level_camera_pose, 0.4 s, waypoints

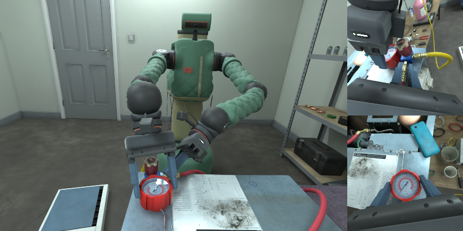R -27 299 339, 19 85 -49, -93 1 -35, 75. L 0 312 415, -65 51 -56, -24 57 79, 14. Camera 336, 2 34 94, 100 -4 0
R493575335519585451407501465075 L500578354435551444476557579014

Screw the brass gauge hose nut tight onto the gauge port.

R493575335519585451406500465065 L500578354435551444476557579024
